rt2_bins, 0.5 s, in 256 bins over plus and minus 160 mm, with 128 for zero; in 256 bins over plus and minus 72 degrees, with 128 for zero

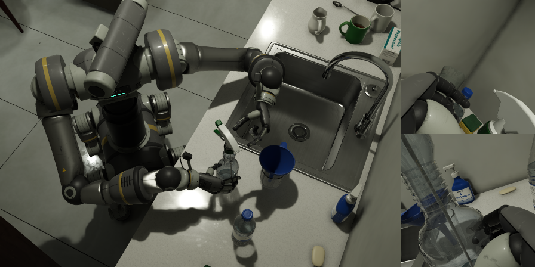R 540 264 1013, -44 77 -47, 87 50 1, 61, tips 13 6 105, 18 83 106, 4 77 106, -10 77 103, -23 78 91. L 528 310 1195, 26 -92 -28, -96 -27 0, 36, tips 13 -6 105, 13 -73 106, 5 -37 63, -8 -34 55, -18 -33 50. Camera 1069 -4 2229, -49 16 -86, 32 95 0

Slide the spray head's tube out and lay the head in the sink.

0 128 128 128 128 128 128 110 128 128 128 128 128 128 128 128 128 128 128 128 128 128 128 134 110 120 128 128 128 142 128 128 128 128 128 128 128 128 128 128 128 128 128 128 128
